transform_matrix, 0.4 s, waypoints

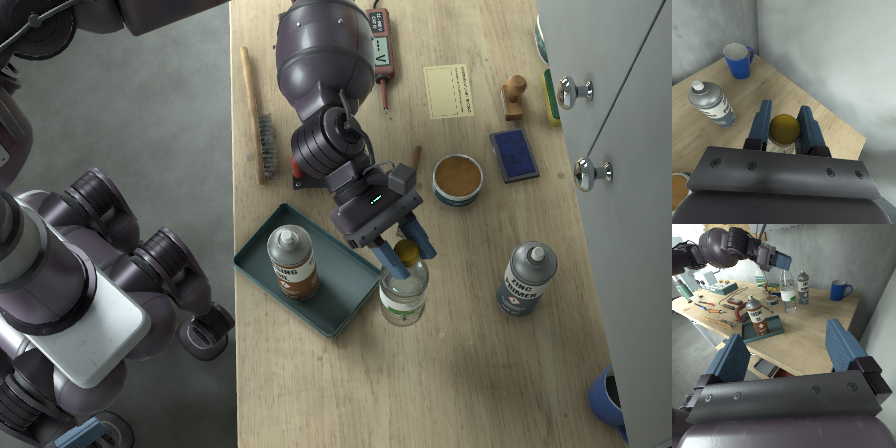R 567 -79 263, 19 98 -7, 98 -19 5, 94. L 660 323 259, 89 -17 -43, -18 -98 0, 30. Camera 858 25 1175, -30 27 -91, 75 66 -5
right matrix: -0.032 0.981 0.189 0.567 0.077 -0.187 0.979 -0.079 0.997 0.045 -0.069 0.263; gripper: 0.094
left matrix: 0.425 -0.185 0.886 0.660 -0.082 -0.983 -0.166 0.323 0.901 -0.002 -0.433 0.259; gripper: 0.030

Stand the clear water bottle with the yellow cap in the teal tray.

right matrix: -0.031 0.981 0.190 0.567 0.077 -0.187 0.979 -0.079 0.997 0.045 -0.070 0.263
left matrix: 0.394 -0.412 0.822 0.579 -0.180 -0.911 -0.370 0.316 0.901 -0.003 -0.433 0.246; gripper: 0.022
